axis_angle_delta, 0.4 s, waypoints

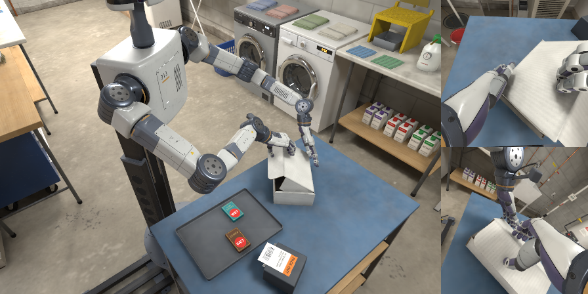R 516 140 965, 14 9 -99, 82 55 17, 58, tips 16 10 125, 21 83 125, 4 83 126, -12 84 122, -27 86 109. L 573 229 887, -44 -42 -79, -90 26 36, 30, tips 57 -103 74, 27 -143 97, 4 -154 102, -18 -145 98, -40 -123 85. Base. Camera 651 -788 1860, -30 67 -68, 93 36 -5

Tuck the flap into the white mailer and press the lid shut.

right position: 0.8 0.2 -0.7; rotation: -0.71 0.70 0.00 1.2; gripper: 5.8; thumb: 0.0 0.0 0.0; index: 0.0 0.1 0.0; middle: 0.0 0.0 0.0; little: 0.0 0.0 0.0
left position: -1.0 -3.2 -0.8; rotation: -0.20 -0.90 0.38 0.1; gripper: 3.0; thumb: 0.0 0.0 0.0; index: 0.0 0.0 0.0; middle: 0.0 0.0 0.0; ring: 0.0 0.0 0.0; little: 0.0 0.0 0.0
